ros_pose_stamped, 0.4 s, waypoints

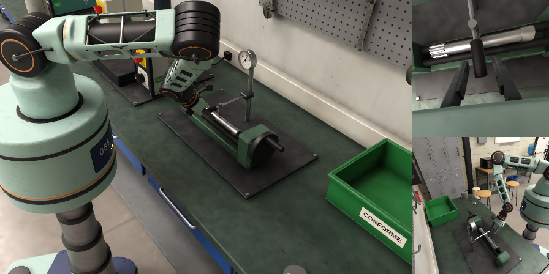R 419 321 106, 44 44 -78, 71 -71 0, 38. Camera 576 -790 919, -12 77 -63, 99 15 0
pose: {position: {x: 0.4191, y: 0.3211, z: 0.1063}, orientation: {x: -0.873, y: -0.362, z: -0.303, w: 0.126}}
gripper: {position: 0.0384}

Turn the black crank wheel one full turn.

pose: {position: {x: 0.4103, y: 0.2901, z: 0.1395}, orientation: {x: -0.889, y: -0.328, z: -0.291, w: 0.135}}
